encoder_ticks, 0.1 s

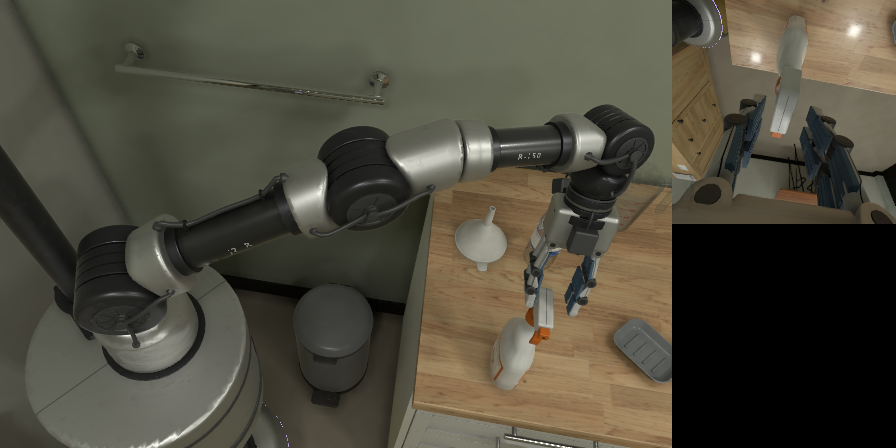R joints 30 61 35 -20 93 115, 519 -384 294, -31 -21 -93, 57 -82 0, 50. Torso joints 221. Camera 0 -473 1069, 38 43 -82, 75 -66 0
2390,2746,2446,1822,3107,3362,50,221

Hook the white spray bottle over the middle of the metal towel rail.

2387,2746,2497,1823,3059,3378,40,221
